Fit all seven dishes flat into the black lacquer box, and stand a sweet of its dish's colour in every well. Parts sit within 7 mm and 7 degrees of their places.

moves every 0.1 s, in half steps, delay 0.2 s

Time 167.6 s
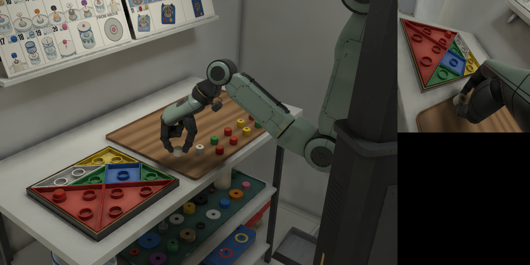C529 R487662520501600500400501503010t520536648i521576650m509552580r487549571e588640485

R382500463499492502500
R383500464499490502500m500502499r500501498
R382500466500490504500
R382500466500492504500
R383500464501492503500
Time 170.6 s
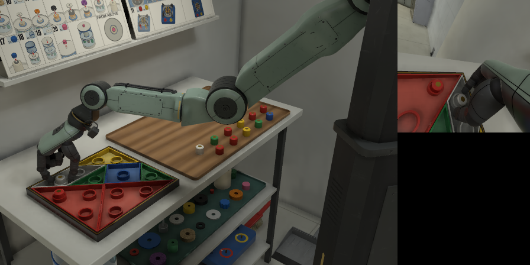C529 R409672497500600500401500483024t519526648i520586650m509553581r487549571e523610493

R500496500i500502500m500500503r500501504
R500480500m500501502r500500503
R505466503m500500501
R530466516500498500500
R559472529498494499500m500500501
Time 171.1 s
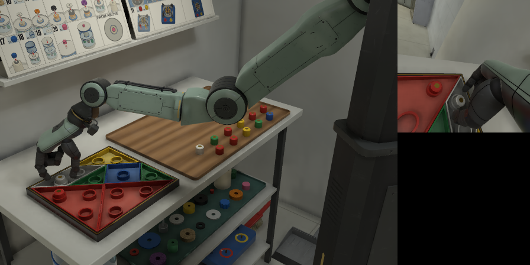C529 R409669497500600500401500483030t519522648i519591650m508552588r487548579e523611493

R585484540498492499500
R603492549500492500500
R612500554499492497500
R614502555499490497500
R614502555499490497500
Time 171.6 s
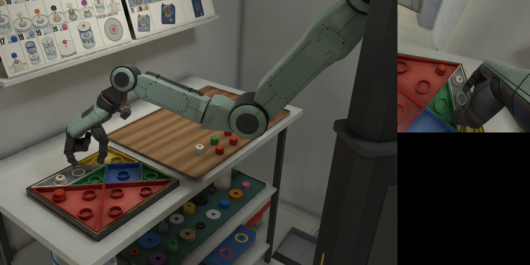C529 R430663507498600500403499477031t519522648i519591650m508552589r487548580e538622496

R614502555499490497500
R614502555500490496500
R614502555500492496500
R612500554499492497500
R614502555499490497500
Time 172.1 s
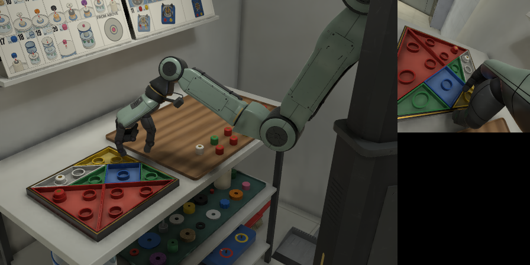C529 R462663522499600500405499469031t519522648i519591650m508552589r487548580e560633498

R614502555499490497500
R613502556500490496500
R606502553500492496500
R596504545499492497500
R568512533
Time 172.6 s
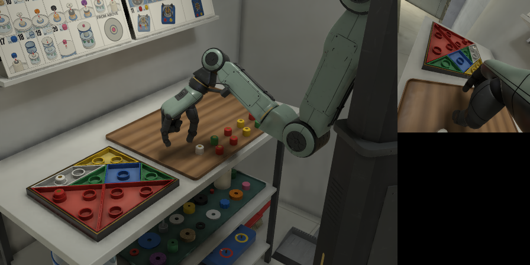C529 R493663537499600500408499461031t519522648i519591650m508552589r487548580e576637498

R537522519
R516518508502498496500
hold
hold
hold
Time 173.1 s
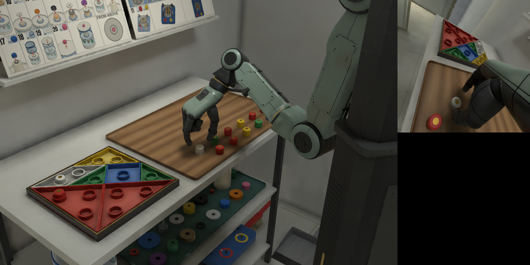C529 R506667543500600500409500458031t519522648i519591650m508552589r487548580e582638497

R500516500t500502500i500498500
R500532500t500504500i500496500
R500530500i500496500
R500520500t500504500i500496500
R500510500i500496500
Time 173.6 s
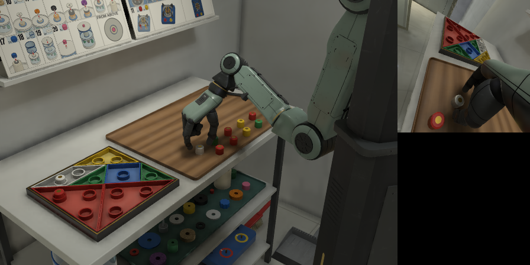C529 R506671543500600500409500458027t519524648i520589650m508552589r487548580e583638496

R501504498t500503500i500496500
R500502500t500503500i500496500
Ri500496500
R500500500t500503500i500496500
Rt500503500i500496500
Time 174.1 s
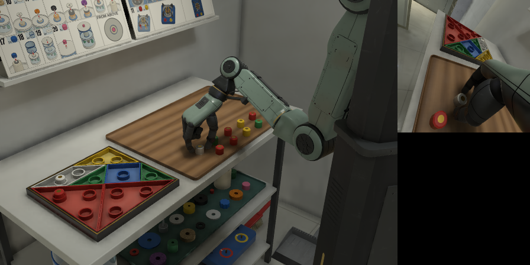C529 R506673543500600500409500458020t519529648i520584650m508552589r487548580e583639495

Rt500503500i500496500
Rt500503500i500496500
Rt500503500i501495500
R500496500t500503500i501495500
R500480500t500503500i501495500
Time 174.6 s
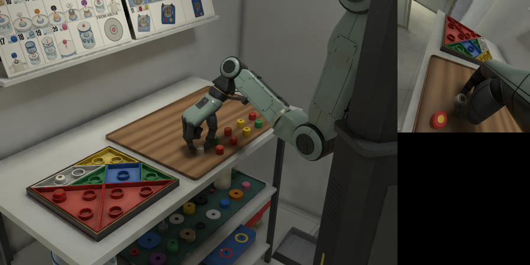C529 R506673543500600500409500458014t519532648i520578650m508552589r487548580e583639495

R495462497t500501500i500498500
R464452486t500505499i500495498m500500498r500500498
R432454474t501510498i501491497m500500496r500500496
R404470464
R390486456t501511498i501491498m500500496r500500496
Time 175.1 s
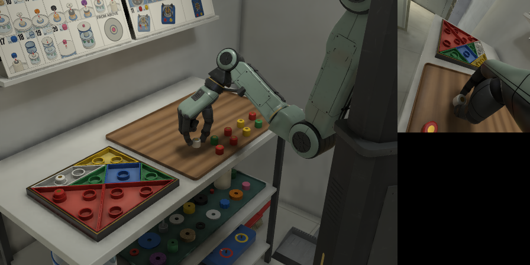C529 R501665541500600501409500458012t519533649i521575650m508552588r487548579e581638497

R384494453m500500496r500500497
R383498452499500502500m500500496r500500497
R383500452m500500496r500501497
R384500455
R382500454m500500496r500501497
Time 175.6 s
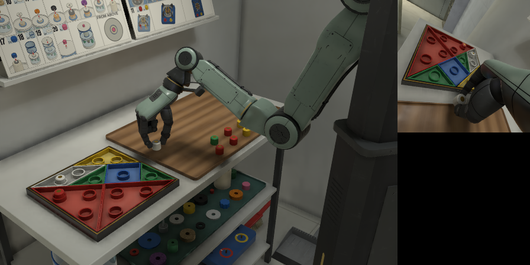C529 R470662528501600500409501458010t519535649i521575650m508553582r487548573e564634502

R382500454
R384500455m500500497r500501497
R384502453m500501498
R393508458
R407514463m500501499r499502499
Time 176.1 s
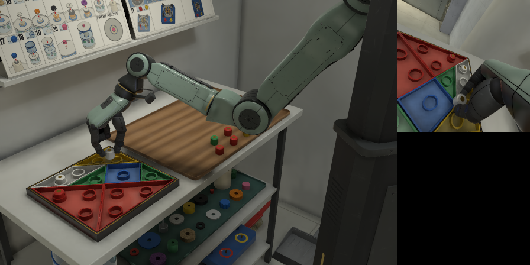C529 R437662515502600500410501457010t519535649i521575650m508553577r487550569e542623503

R438522477
R469528491
R490520497
hold
hold
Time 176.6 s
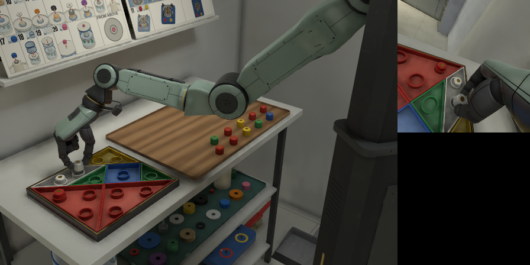C529 R419667508501600500410501457011t519535649i521575650m508554576r486552567e526611501

hold
hold
R498504504t501505499i501495499
R496506503t500499500i500499500
R497514501i500501500
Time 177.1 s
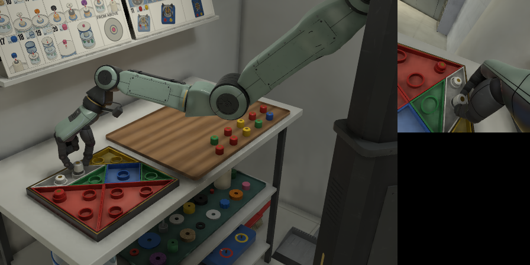C529 R419668508500600500409500458011t519535649i521575650m508554576r486552567e527612501

R500520500t500499500
R500516500i500501500
R500508500t500499500i500501500
Rt500495500i499505500m500500501r500500501
Rt500491500i498510499m500501504r500498505
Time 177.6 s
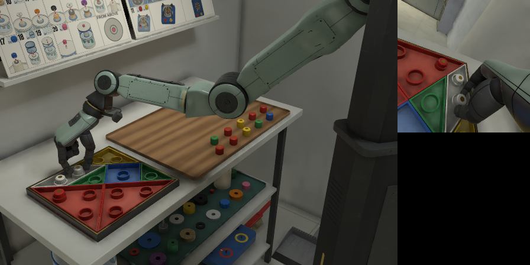C529 R418671508500600500409500458014t519533649i521577651m508554576r486552567e526611501

Rt500490500i498513499m500500506r500499506
Rt500492500i499510500m500496507r500499506
Rt500496500i500505500m500498509r501499506
Rr501498505
R502498501m500501505r501498505
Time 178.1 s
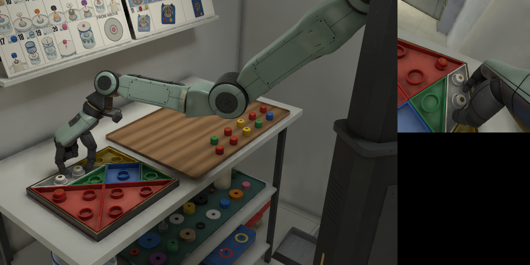C529 R418672508500600500409500458030t519522649i519591650m508552583r486551574e526611501

R500480500
R505464503
R531464509500502500500
R561476518500504500500i500499500
R583486527498506499500
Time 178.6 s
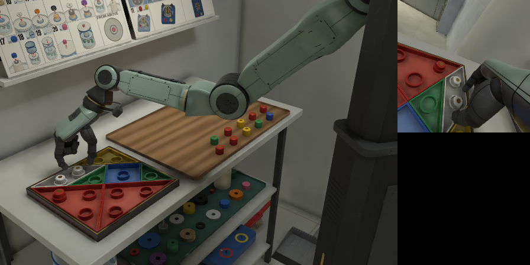C529 R419666509500600500409500458032t519521649i519591650m508552589r487548580e526612501

R598492533498508499500
R608498536499508497500
R616502538499508497500
R619502539499508497500
R621502540499508497500
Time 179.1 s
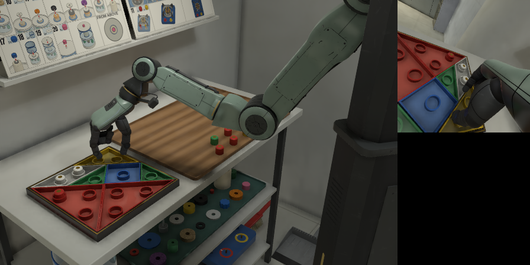C529 R445663517499600500407499464031t519521649i519591650m508552589r487548580e546626501

R621502540499508497500
R621504540499508497500
R621502540500508496500
R621502540502508496500
R621502540501508498500
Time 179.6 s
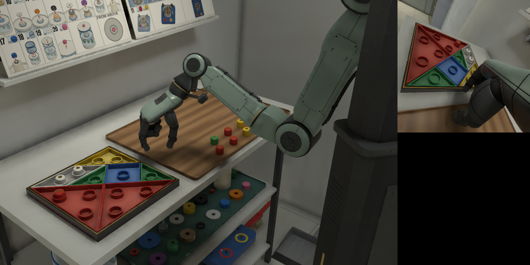C529 R478663528499600500404498472031t519521649i519591650m508552589r487548580e571636497

R621504540499508497500
R617504539500508496500
R608504536500508496500
R586508529499506497500
R553516519499504497500
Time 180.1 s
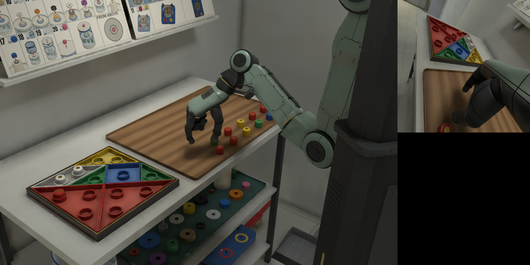C529 R511663539498600500402499480031t519521649i519591650m508552589r487548580e588640488

R527522509
R510514503
hold
hold
R502516501t500503500i500498500
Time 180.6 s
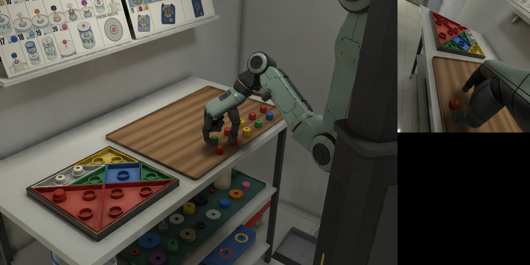C529 R522667543499600499402499483031t519521649i519591650m508552589r487548580e593640484

R502532501t500506500i500495500
R500530500
R500520500t500505500i500495500
R500512500t500505500i500495500
Rt500505500i500495500
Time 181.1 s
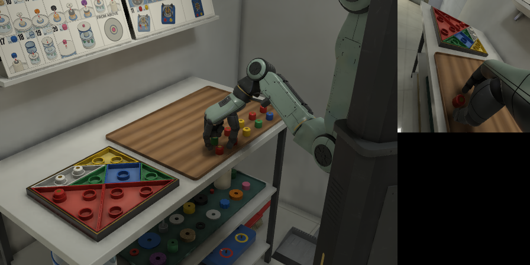C529 R522672543500600499402500483024t519526649i520586650m508552589r487548580e593640483

Rt500505500i500495500
Rt500505500i501495500
Rt500505500i501495500
Rt500505500i501495500
Rt500505500i500495500
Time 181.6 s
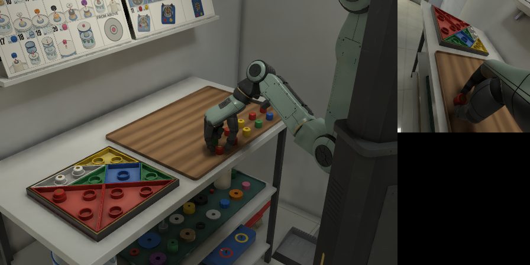C529 R522673543500600500402500483013t519533649i520579650m508552589r487548580e594640482

Rt500503499i500497499
Rt501507498i501494498m500500497r500500497
R500498500t501510497i502490497m500499496r500500496
R500482500t501510497
R496462495t501511497i501490497m500500496r500500496
R476454476500498500500t501510497m500500496
R455456452500496500500m500500496r500500497
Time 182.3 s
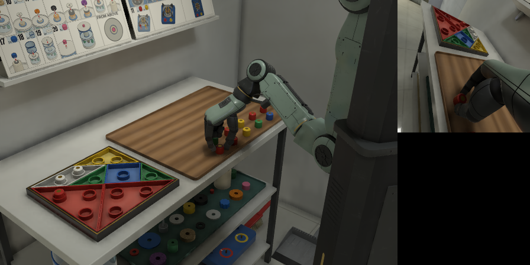C529 R522671543500600500402500483009t520536649i521577650m508551586r487548576e593640483

R435468430500496500500m500500496r500500497
R422484416500494500500
R416494411499494502500m500500496r500501497
R416498411499494502500
R416500411499494502500m500501497r499501497
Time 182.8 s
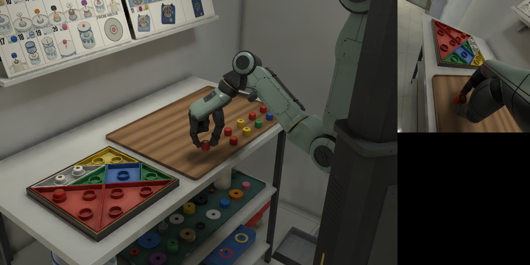C529 R508662528501600501402501479009t520536648i521577650m508552580r487549572e592640484

R416500411498494504500
R416502411496494503500
R416502414499494502500m500502499r500502499
R424508420499494502500
R437514431498494504500
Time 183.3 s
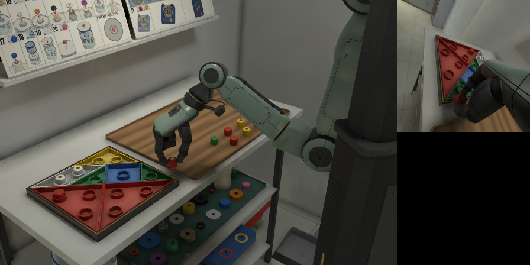C529 R485662503501600500403501474010t520536648i521577650m508553576r486550568e584640485

R458522455
R477528479
R492520494
hold
hold
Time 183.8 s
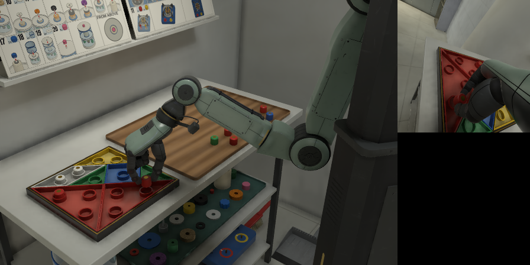C529 R470667488501600501405501470010t520536648i521577650m509554576r486552567e576639485

hold
R500508500t500507498i501492498
R502514501t500503500i500497500
R502516501t500499500i500501500
R500516500
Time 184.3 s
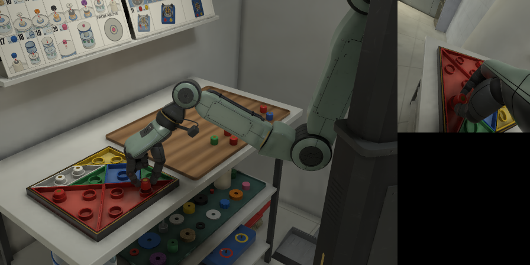C529 R470668487500600500405500470011t520536648i521577650m509554576r486552567e577639485

R500512500t500499500i500501500
R500506500i500501500
Rt500497500i499503500
Rt500493500i499507500m500499504r500499503
Rt500490500i499510500m500498508r500499506
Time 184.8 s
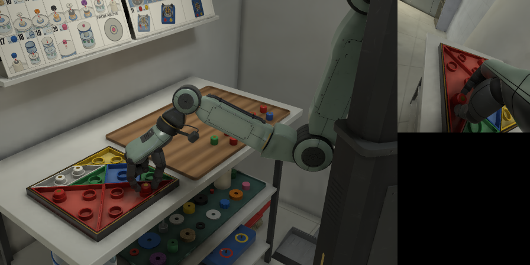C529 R470672488500600500405500470014t519534649i520579650m509554576r486552567e578639484

Rt500490500i499509500m500498509r500499506
Rm499499509r500499507
Ri500502500r500499506
Rm500500504r500498505
R500496500r500499503
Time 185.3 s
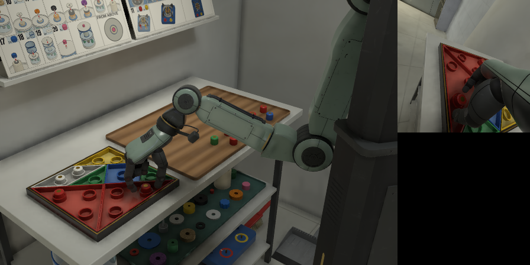C529 R470672488500600500405500470029t519523649i519590650m508552585r486550574e578639484

R500480500
R504464505
R527464530500510500500
R554472560500520500500
R575484582498526499500
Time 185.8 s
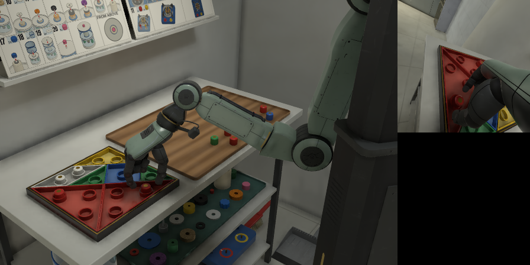C529 R470667488500600500405500470031t519522649i519591650m508552589r486549579e577639485

R584494591498528499500
R586500594501530498500
R584502593502530496500
R584502593501530498500
R586500594503530499500
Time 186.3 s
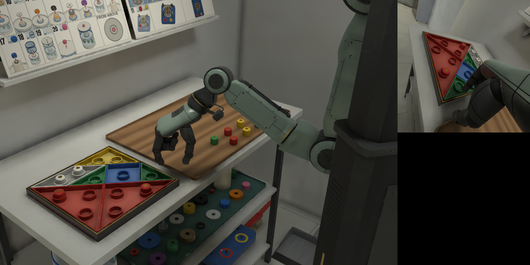C529 R490663510499600499400499494031t519522649i519591650m508552589r486549579e592640482

R586500594504530497500
R586502594502530496500
R586502594501530498500
R584502593502530496500
R579502586502528496500
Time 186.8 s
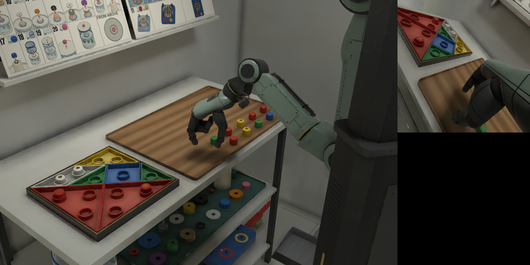C529 R514663536499600499403499522031t519522649i519591650m508552589r486549579e599640476

R569506576501526498500
R547516552502518496500
R525520526502508496500
R510514512
R503506504501502498500
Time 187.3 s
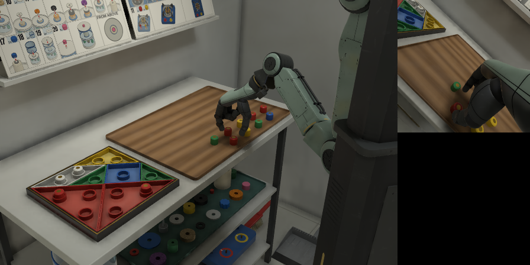C529 R533665556499600499411499545031t519522649i519591650m508552589r486549579e597640476

hold
hold
R500516500t500502500i500498500
R500532500t500505500i500495500
R501530498i500495500
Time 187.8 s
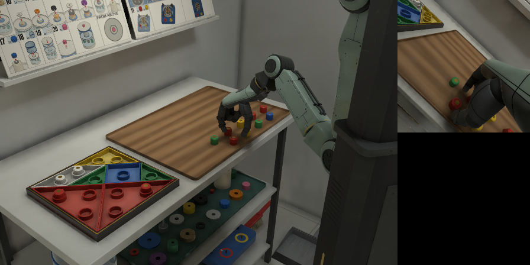C529 R534667558500600500411500546031t519522649i519591650m508552589r486549579e597640476

R501520498t500505500i500495500
R500510500t500504500i500495500
R500504500t500504500i501494500
Rt500504500i501494500
Rt500504500i501494500
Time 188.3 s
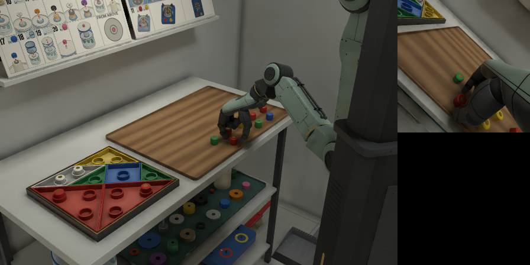C529 R534673558500600499411500546022t519527649i520585650m508552589r486549579e598640474

Rt500504500i500495500
Rt500505500i500495500
Rt500505500i500495500
Rt500501500i500498500
Rt500504498i501495498m500500499r500500499
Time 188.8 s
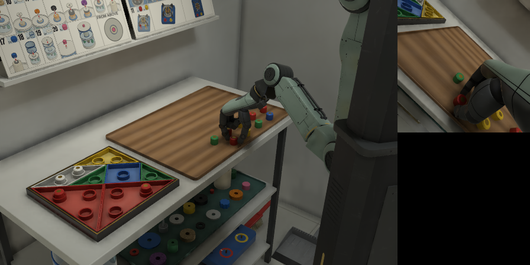C529 R534673558500600500411500546012t520533649i521577650m508552589r486549579e598640474

R499498502t501508497i502491497m500500496r500500496
R500482500t501511497i502490497
R496464498m500500496r500500496
R475456483m500500496r500500497
R451456463500502500500m500500496r500500497
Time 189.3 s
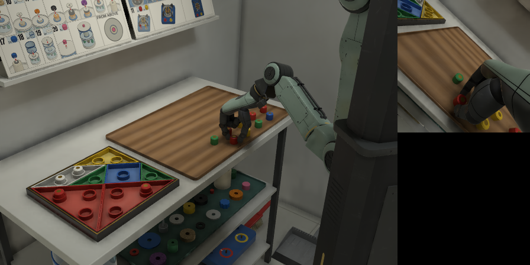C529 R534671558500600500411500546011t520534648i521575650m508552586r486549576e598640474

R434468450m500500496r500501497
R423484444500502500500
R420494441499504502500m500500496r500501497
R420496441
R417498439499502502500m500501497r500501497
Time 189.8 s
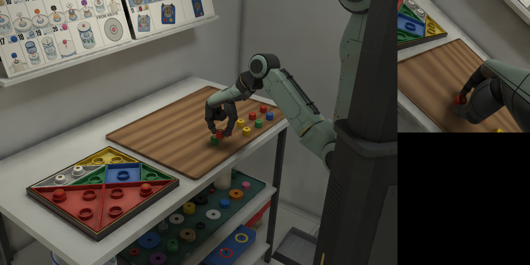C529 R520662548501600500412501548010t519534648i521575650m509552580r486550572e598640477

R413500437
R412502436499502502500
R408500434499504502500m500501499r500501499
R407500431499504502500
R406500429499504502500
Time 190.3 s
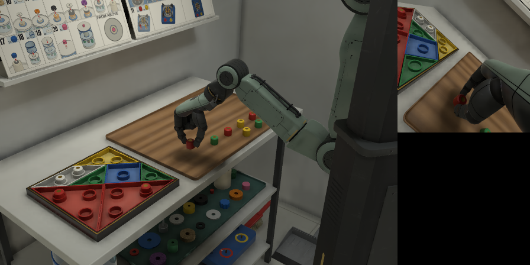C529 R497662530501600500414500550011t519534648i521575650m509553577r486551568e593640482

R405500430
R404500430499502502500
R404500430499504502500
R405498430
R407498431499502502500
